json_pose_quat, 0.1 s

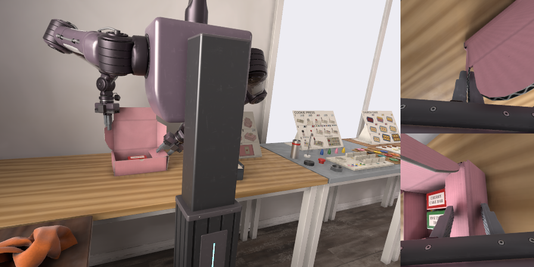R 482 -12 870, 48 53 -70, 2 -81 -59, 44. L 542 246 999, -6 -2 -100, -67 -74 5, 2. Base. Camera -650 269 1261, 89 -39 -23, -38 -92 6
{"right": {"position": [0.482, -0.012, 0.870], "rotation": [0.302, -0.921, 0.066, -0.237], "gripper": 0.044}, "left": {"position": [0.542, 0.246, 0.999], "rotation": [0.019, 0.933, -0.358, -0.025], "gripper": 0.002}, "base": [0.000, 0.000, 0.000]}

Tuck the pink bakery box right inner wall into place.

{"right": {"position": [0.483, -0.008, 0.863], "rotation": [0.252, -0.937, 0.050, -0.235], "gripper": 0.034}, "left": {"position": [0.543, 0.246, 0.998], "rotation": [0.028, 0.934, -0.357, -0.021], "gripper": 0.000}}
